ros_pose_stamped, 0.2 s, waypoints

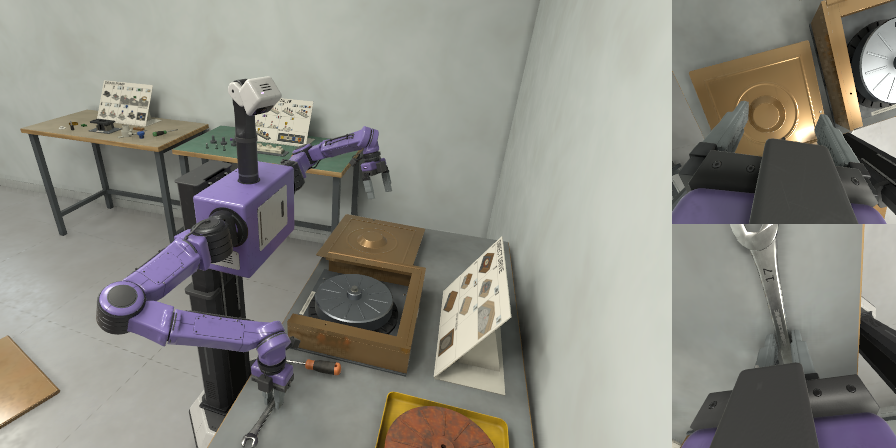R 315 -398 5, 0 0 -100, -100 6 0, 22. L 376 407 275, 34 -16 -93, -43 -90 0, 94. Base. Camera 689 -1083 941, -27 84 -47, 94 33 3
right_pose: {position: {x: 0.3147, y: -0.3979, z: 0.0048}, orientation: {x: -0.687, y: 0.727, z: 0.001, w: 0.001}}
right_gripper: {position: 0.0218}
left_pose: {position: {x: 0.3764, y: 0.4070, z: 0.2751}, orientation: {x: 0.958, y: -0.214, z: 0.185, w: 0.043}}
left_gripper: {position: 0.0935}
base: {forward: 0.0000, left: 0.0000, turn_left: 0.000}

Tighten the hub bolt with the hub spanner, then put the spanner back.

right_pose: {position: {x: 0.3149, y: -0.3977, z: 0.0047}, orientation: {x: -0.687, y: 0.727, z: 0.001, w: 0.000}}
right_gripper: {position: 0.0325}
left_pose: {position: {x: 0.3763, y: 0.4069, z: 0.2750}, orientation: {x: 0.958, y: -0.214, z: 0.185, w: 0.044}}
